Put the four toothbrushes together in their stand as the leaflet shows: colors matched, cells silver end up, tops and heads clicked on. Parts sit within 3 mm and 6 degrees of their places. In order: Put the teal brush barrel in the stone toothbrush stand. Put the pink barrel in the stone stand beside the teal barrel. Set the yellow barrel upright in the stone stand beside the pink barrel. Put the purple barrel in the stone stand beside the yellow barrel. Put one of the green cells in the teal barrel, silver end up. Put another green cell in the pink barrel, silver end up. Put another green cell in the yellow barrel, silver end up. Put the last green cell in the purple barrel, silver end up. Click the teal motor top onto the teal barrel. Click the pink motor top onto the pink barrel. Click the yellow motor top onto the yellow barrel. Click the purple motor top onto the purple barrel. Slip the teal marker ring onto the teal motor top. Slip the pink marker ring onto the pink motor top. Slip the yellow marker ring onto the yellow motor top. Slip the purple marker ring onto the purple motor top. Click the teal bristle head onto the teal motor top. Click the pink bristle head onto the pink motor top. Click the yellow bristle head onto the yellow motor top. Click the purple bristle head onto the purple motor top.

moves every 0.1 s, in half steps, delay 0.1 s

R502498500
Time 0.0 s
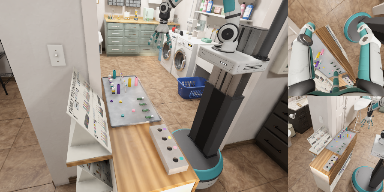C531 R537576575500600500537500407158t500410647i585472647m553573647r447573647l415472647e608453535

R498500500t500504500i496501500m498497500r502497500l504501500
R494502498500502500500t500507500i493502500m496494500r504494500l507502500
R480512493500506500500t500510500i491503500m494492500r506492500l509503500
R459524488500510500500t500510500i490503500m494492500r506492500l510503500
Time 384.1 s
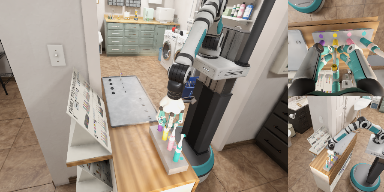C531 R537619392500600500435500424028t500478646i520493646m512517646r487518646l479494646e579498465

Rm501500500
R502494504
R502486506
R502458506
R502430504
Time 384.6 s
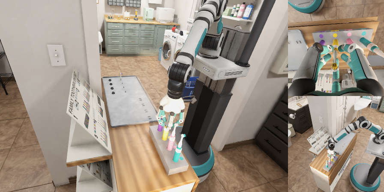C531 R537618393500600500435500424030t500477647i522493647m514518646r486519647l478493646e580497466

R498406508
R495396518
R486402541
R476418564
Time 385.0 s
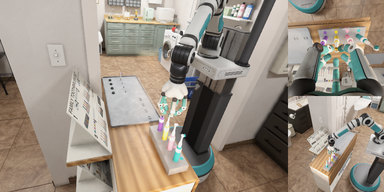C531 R537600394499600500435500424030t500477647i522493647m514518646r486519647l478493646e583489472

R465442582
R460464595
R460482601
R460494603
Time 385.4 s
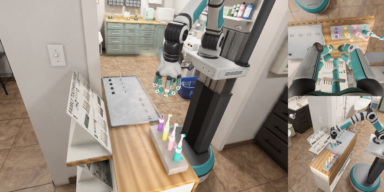C531 R528586414500600500435500424030t500477647i522493647m514518646r486519647l478493646e584477488

R458504603
R458510603
R460516603
R460520603500500500500
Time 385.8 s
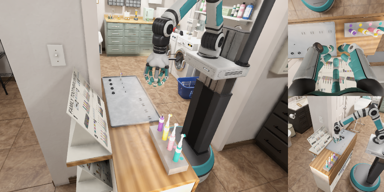C531 R519587433500600500435500424030t500477647i522493647m514518646r486519647l478493646e583474495

R460522603
R460524601
R460526601
R458526601
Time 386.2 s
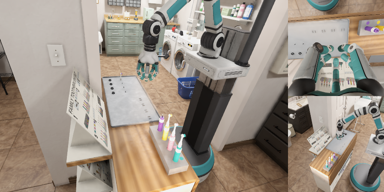C531 R508593457500600499435500424030t500477647i522493647m514518646r486519647l478493646e578473505

R460528601
R460528599502502500500
R460528599
R460528601
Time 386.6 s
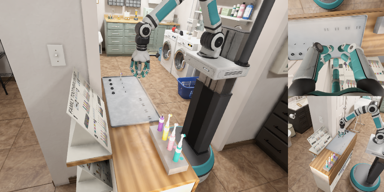C531 R500599476501600500435500424030t500477647i522493647m514518646r486519647l478493646e573474509

R460528601
R460526601
R460526599
R462528598
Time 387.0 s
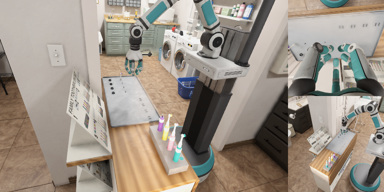C531 R490605498501600500434500424030t500477647i522493647m514518646r486519647l478493646e566478516

R460528599
R460528599500502502500
R462528600
R462528600
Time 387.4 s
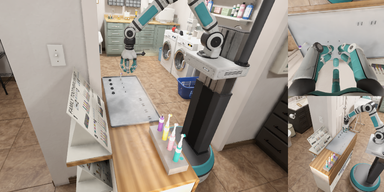C531 R480612520501600500434500425030t500477647i522493647m514518646r486519647l478493646e557483524

R460526599
R460528597
R460528597
R462530596
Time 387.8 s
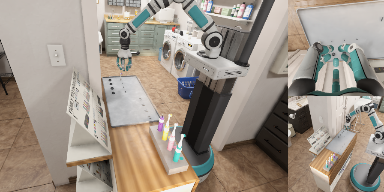C531 R470619541501600499434500425030t500477647i522493647m514518646r486519647l478493646e549492534

R471538578
R479546555
R490536529
R498520508
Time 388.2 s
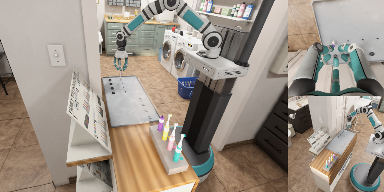C531 R462629559501600499434500425030t500477647i522493647m514518646r486519647l478493646e541504543

hold
R502500498
hold
hold
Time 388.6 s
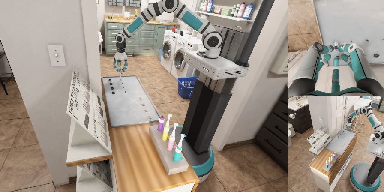C531 R462630560500600500434500425030t500477647i522493647m514518646r486519647l478493646e541505543

hold
hold
R504498498
R504498496
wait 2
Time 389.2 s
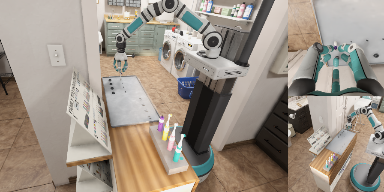C531 R462630559500600500434500425030t500477647i522493647m514518646r486519647l478493646e541505543

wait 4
R504502500
R504512500
R502536502
R500560502500498500500
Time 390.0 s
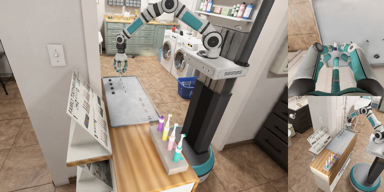C531 R462633559500600500434500425030t500477647i522493647m514518646r486519647l478493646e541505543

R502572502
R504568500
R502544500
R502518498
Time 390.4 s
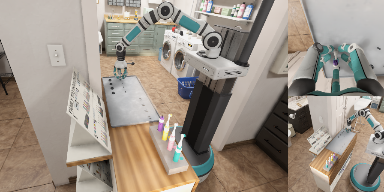C531 R462648560501600500434500425030t500477647i522493647m514518646r486519647l478493646e536515544

R502504500
hold
R502498500
hold
Rt500502500i498501500m499499500r501498500l501501500
Rt500505500i495502500m497497500r503496500l504502500
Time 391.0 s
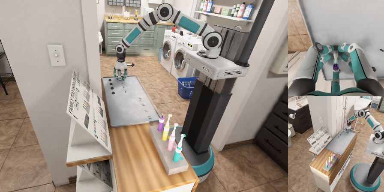C531 R462649559500600500434500425030t500477647i522493647m514518646r486519647l478493646e535517544

Rt500505500r503496500
Rt500505500i495502500m497496500r503496500l505501500
Rt500505500i495502500m497496500r503496500l505501500
Rt500505500i495502500m497496500r503496500l505501500
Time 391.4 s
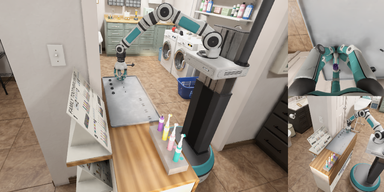C531 R462649559500600500434500424019t500483647i516495647m510514647r490514647l483494647e535517544

Rt500505500i495502500m497496500r503495500l505502500
Rt500505500i494502500m497496500r503495500l505502500
Rt500505500i494502500m497496500r504495500l505502500
Rt500500499i499500499m497495500r501499499l501500500
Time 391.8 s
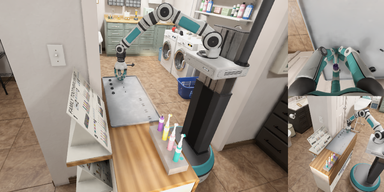C531 R462649560500600500434500424011t500487648i512496648m508511647r492511648l487496647e535517544

Rt500504497i494502496m497496497r504495496l505501497
Rt500507495i489503493m495492494r507491493l510503494
Rt500511494i485505491m493490491r509488491l514505491
hold
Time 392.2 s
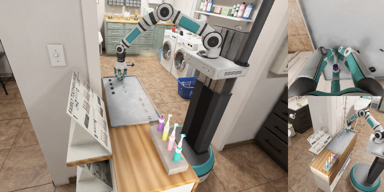C531 R462649559500600500434500424009t500488647i511496647m507510647r492510647l488496647e535517544

R502496500
R502490500l512503493
R504482498
R507458490
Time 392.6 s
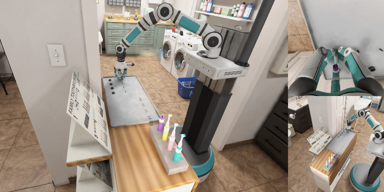C531 R462648559500600500434500425008t500488646i511496647m507510646r493510647l488496646e535516544

R513438475
R527446444
R539464414
R544472399
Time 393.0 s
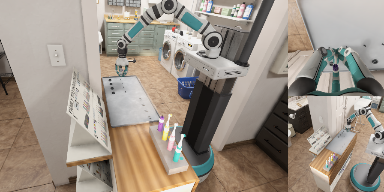C531 R468637548500600500434500425008t500488646i511496647m507510646r492510647l488496646e541504538

R546476399
R546478401
R546478401
R546476401
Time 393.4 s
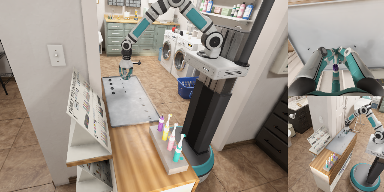C531 R478633526500600500434500425008t500488646i511496647m507510646r492510647l488496646e547494527

R546476401
R546478401
R544478401
R544478401498502500500
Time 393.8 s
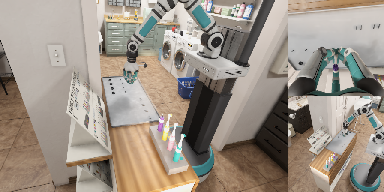C531 R487628506500600500434500425008t500488646i511496647m507510646r492510647l488496646e552489518

R544478401
R544478403
R544476403
R544476403
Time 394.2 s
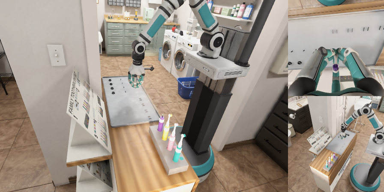C531 R497624484500600500434500425008t500488646i511496647m507510646r492510647l488496646e559484508

R546478403
R546478403
R544476403
R544478403
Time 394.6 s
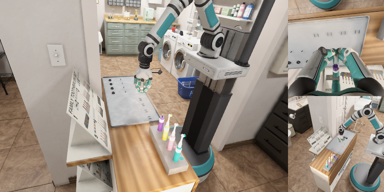C531 R508619462499600500434500425008t500488646i511496647m507510646r492510647l488496646e566482499

R544478403t500509496m493491494l513502493
R544478403
R544476403500502500500
R544478403
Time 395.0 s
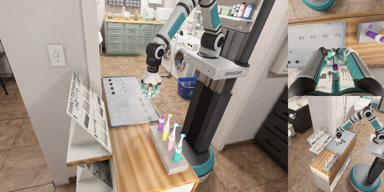C531 R518614440499600500433500425008t500488647i511496647m507510646r492510647l488496647e573481491

R544478403
R544476403
R543480407
R535500422
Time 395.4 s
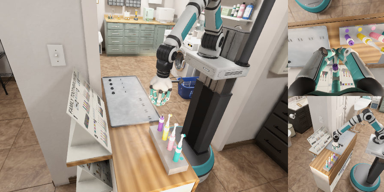C531 R528610418499600501433500426008t500488647i511496647m507510646r492510647l488496647e578484482

R527518442
R514520471
R506514494
hold
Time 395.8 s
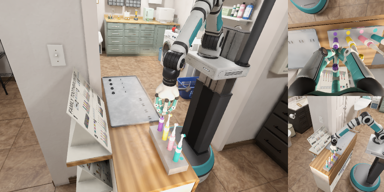C531 R533613407499600501433500426008t500488647i511496647m507510646r492510647l488496647e579489475

Ri486506491r507488492l513503492
hold
hold
hold
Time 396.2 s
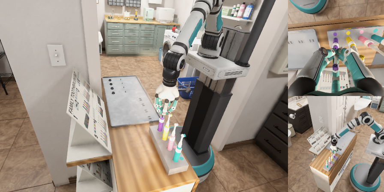C531 R533614407499600500433500426008t500489647i511497647m507510646r492510647l488496647e579489475

hold
R500498506t500509495i486504492r509489493
hold
R500498504
hold
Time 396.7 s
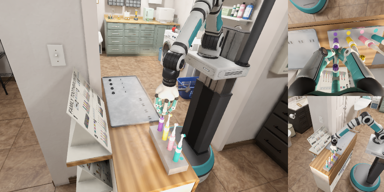C531 R533614408500600500433500426008t500489647i511497647m507510646r492510647l488496646e579489475

hold
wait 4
R502500502500496500500
R504504502
R502508502
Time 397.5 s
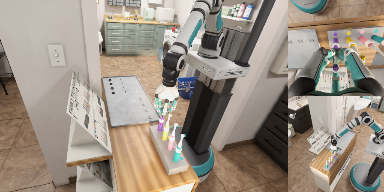C531 R533614408500600500434500425008t500489647i511497647m507510646r492510647l488496646e579489475

R502510504
R502508504
R502508504
R500508502
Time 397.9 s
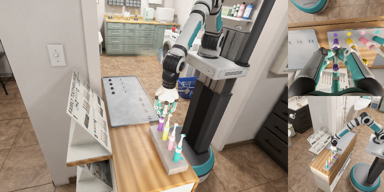C531 R533616408500600500434500425008t500489647i511497647m507510646r492510647l488496646e579490474

R500512502r509489492l512504493
R502514502
R502512504
R502514504
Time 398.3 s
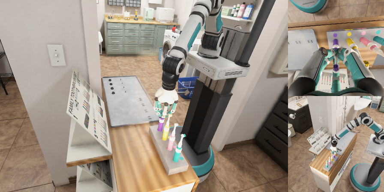C531 R533618408499600500434500425008t500489647i511497647m507510646r492510647l488497646e578491473

R502518504
R502522504
R502520504
R502522506
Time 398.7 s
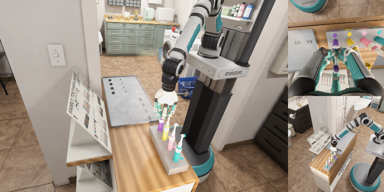C531 R533620407499600500434499425008t500489647i511497647m507510646r492510647l488497646e578492472

R502524506
R502498502500500500500
R502498504
Rt500509495m493490493r509488492
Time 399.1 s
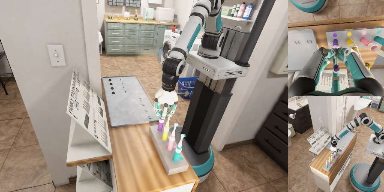C531 R533619407499600500434499425008t500489647i511497647m507510646r492510647l488497646e578492472

hold
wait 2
R502498502
hold
hold
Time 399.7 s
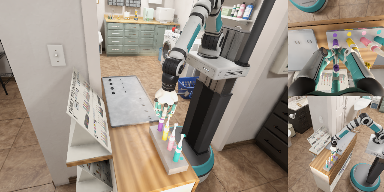C531 R533619407499600500434499425008t500489647i511497647m507510646r492510647l488497646e578492473

R500498504
hold
R502498502
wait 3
Rt500506497i491503495m495493496r506492495l508502496
Rt500501499i498501499m499498499r502498499l502501499
Rt500499500i501500500m500501500r500501500l499500500
Rm500501500
Rt500499499m500501499r499501499l499500499
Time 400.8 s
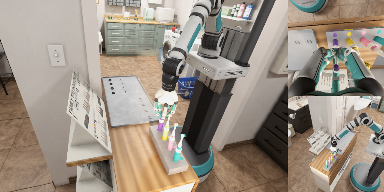C531 R533619407499600500434499425011t500487647i513496648m508511647r491511648l487496647e578491473

Ri501500499m501501499
Rt500496500i504499500m503503500r498503500l497499500
Rt500493500i508497499m505506500r496506500l493497500
Rt500491500i510496499m506507500r495507499l491496500
Ri507497500m504505500r497505500l494497500
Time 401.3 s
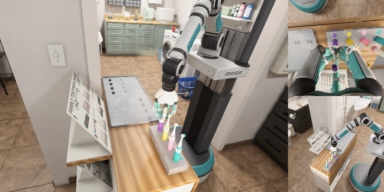C531 R533619407499600500434499425021t500482647i517495646m511515646r489515647l483495646e578491473

Rr498503500
hold
hold
R502494506
R502486506500500498500
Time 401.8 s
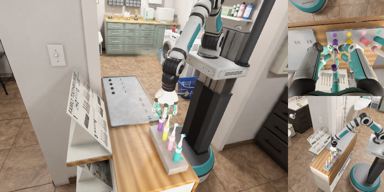C531 R533619407499600500434499425030t500477646i522493647m514519646r486519647l478493646e578491473

R502462506
R500436502
R502414498500498500500
R505404490
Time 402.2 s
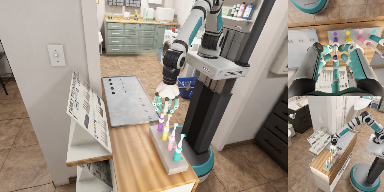C531 R533609408500600500434500425030t500477646i522493647m514519646r486519647l478493646e580488476

R509404475500496500500
R512406465500494500500
R514408461500494500500
R512412461500494500500
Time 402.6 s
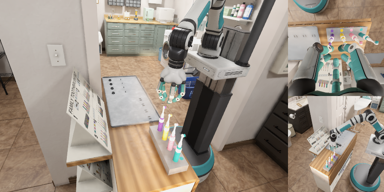C531 R535588401500600500437500422030t500477646i522493647m514519646r486519647l478493646e584482479

R510428465
R508450473500498498500
R507478486500498498500
R504498496500498500500
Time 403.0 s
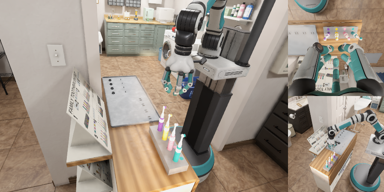C531 R537575394500600500439500420030t500477646i522493647m514519646r486519647l478493646e586482478

hold
hold
hold
hold
